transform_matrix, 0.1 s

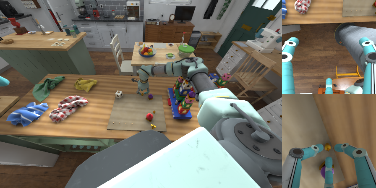R 581 -285 56, 14 -2 -99, 20 -98 5, 31, tips 0 -24 146, 20 12 146, -20 11 146. L 371 260 532, 0 0 -100, 0 -100 0, 142, tips 0 82 147, 71 -41 147, -71 -41 147. Base. Head -26 49. Camera 96 -34 671, 58 -28 -76, -44 -90 0
right matrix: 0.969 0.204 0.137 0.581 0.208 -0.978 -0.018 -0.285 0.131 0.046 -0.990 0.056; gripper: 0.031; thumb: 0.000 -0.024 0.146; index: 0.020 0.012 0.146; middle: -0.020 0.011 0.146
left matrix: 1.000 0.001 -0.002 0.371 0.001 -1.000 -0.002 0.260 -0.002 0.002 -1.000 0.532; gripper: 0.142; thumb: 0.000 0.082 0.147; index: 0.071 -0.041 0.147; middle: -0.071 -0.041 0.147
base: 0.000 0.000 0.000
head: -0.452 0.862

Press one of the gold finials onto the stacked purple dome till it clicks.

right matrix: 0.969 0.205 0.141 0.582 0.210 -0.978 -0.018 -0.285 0.134 0.047 -0.990 0.036; gripper: 0.032; index: 0.021 0.012 0.146; middle: -0.021 0.012 0.146
left matrix: 1.000 0.001 -0.003 0.371 0.001 -1.000 -0.002 0.260 -0.003 0.002 -1.000 0.532
head: -0.450 0.862
